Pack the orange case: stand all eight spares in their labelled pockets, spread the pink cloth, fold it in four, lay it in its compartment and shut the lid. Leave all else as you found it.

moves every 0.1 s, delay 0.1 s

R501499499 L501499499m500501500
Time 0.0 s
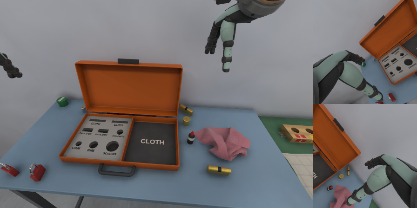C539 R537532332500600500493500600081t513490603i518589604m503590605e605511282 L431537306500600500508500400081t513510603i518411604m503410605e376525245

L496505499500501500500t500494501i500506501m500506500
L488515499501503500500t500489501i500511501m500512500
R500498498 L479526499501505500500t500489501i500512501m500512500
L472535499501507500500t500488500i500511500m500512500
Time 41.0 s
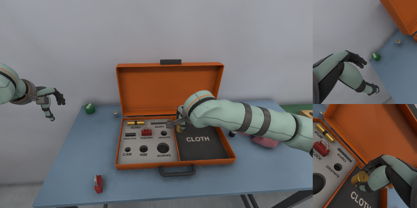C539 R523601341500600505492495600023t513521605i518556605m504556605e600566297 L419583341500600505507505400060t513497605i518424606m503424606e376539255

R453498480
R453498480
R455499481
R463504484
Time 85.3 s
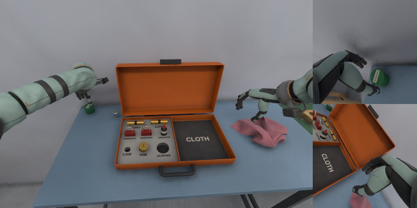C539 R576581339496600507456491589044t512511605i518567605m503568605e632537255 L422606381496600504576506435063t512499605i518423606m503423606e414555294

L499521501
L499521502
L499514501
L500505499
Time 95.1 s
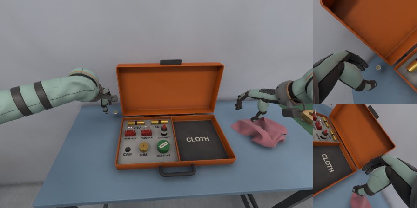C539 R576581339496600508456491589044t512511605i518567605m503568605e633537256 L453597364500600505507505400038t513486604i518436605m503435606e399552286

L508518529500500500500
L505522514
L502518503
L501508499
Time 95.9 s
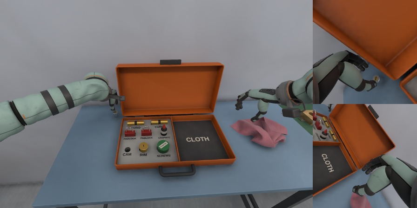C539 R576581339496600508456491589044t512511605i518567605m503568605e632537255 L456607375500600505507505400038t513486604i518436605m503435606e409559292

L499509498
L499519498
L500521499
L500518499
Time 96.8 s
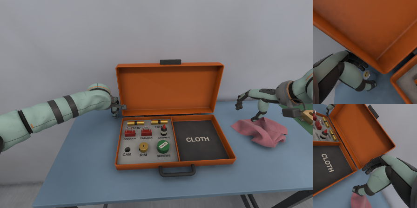C539 R576581339496600508456491589044t512511605i518567605m503568605e632537255 L456617374500600505507505400038t513486604i518436605m503435606e410564291

Lt500495500i500505500m500506499
Lt500494500i500506500m500506500
Lt500494500i500506500m500506500
Li500506500m500505500
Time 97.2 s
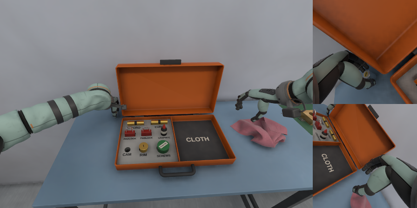C539 R576581339496600507456491589044t512511605i518567605m503568605e632537255 L456617374500600505507505400027t513481605i518441605m503442605e410564291

Lt500495500i500506500m500506500
Lt500495500i500506500m500506500
Lt500494500i500506500m500506500
Lt499499499i500506499m500501499
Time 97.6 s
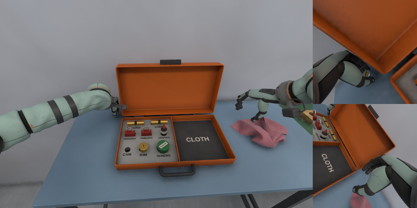C539 R576581339496600508456491589044t512511605i518567605m503568605e632537255 L456617374500600505507505400015t513476605i518448606m503448606e410564291

Lt500494498i500503498m500502498
Lt500489497i500505498m500503498
L499497499t501488497
L499486498
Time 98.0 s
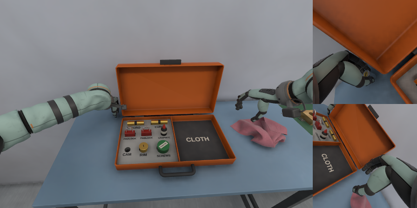C539 R576581339496600507456491589044t512511605i518567605m503568605e632537255 L456617374500600505507505400013t513475605i518450605m503449605e410564291

L500474496t501491497
L500466486m501504498
L501465474i499506498
L501476462e479484489
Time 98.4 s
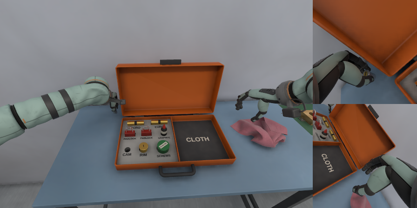C539 R576581339496600507456491589044t512511605i518567605m503568605e632537255 L456608372500600505507505400012t513474604i518450606m503449605e407560290

L502489454t501489497i499507497m500505498e478488487
L504497451t501488496
L507499451t501487496i499507497
L514499453
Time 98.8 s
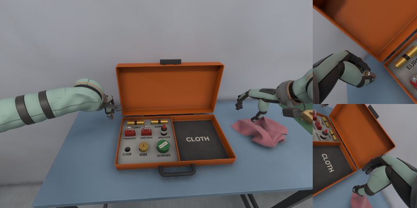C539 R576581339496600507456491589044t512511605i518567605m503568605e632537255 L458601354500600506507506400012t513474604i518450605m503449605e398554285

L522499456
L530499461
L534501467
L529507475
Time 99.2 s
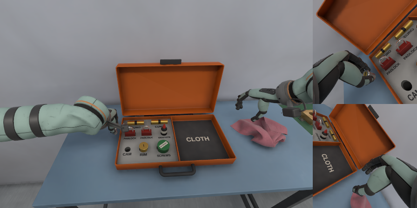C539 R576581339496600507456491589044t512511605i518567605m503568605e632537256 L467601335500600506507506400012t513474604i517450605m503449605e398553285

L520512482
L511516489t501490497i500506498
L504517495t500491498i500505499m501504499
L500510498
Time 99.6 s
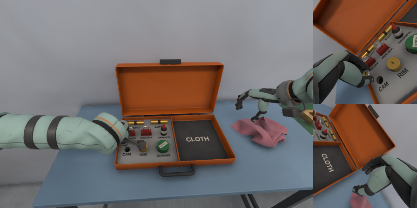C539 R576581339496600507456491589044t512511605i518567605m503568605e632537255 L477607327499600505507505400012t513474604i517450605m503449605e405556289

hold
L500499498
hold
hold
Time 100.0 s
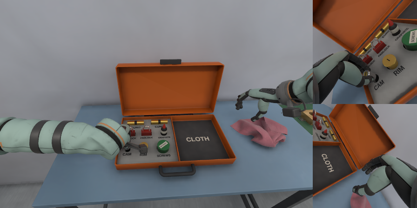C539 R576581339496600508456491589044t512511605i518567605m503568605e632537255 L477610327500600505508505400012t513474605i518450605m504449606e405558290

L500501499
L500502498500500501500
L500501498
hold
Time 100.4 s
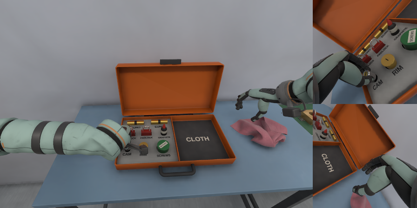C539 R576581339496600507456491589044t512511605i518567605m503568605e632537255 L477611327499600505507505400012t513474605i518450605m504449606e406558290

L499500499
L499501499
L499502499
L499502499
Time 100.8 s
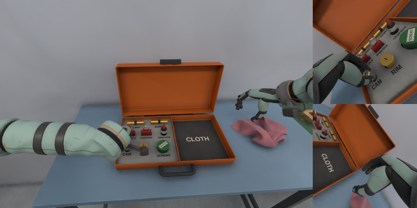C539 R576581339496600508456491589044t512511605i518567605m503568605e632537255 L477612327499600505507505400012t513474605i518450605m504449606e406559290

L499502499
L499502499
L499504499
L499506499
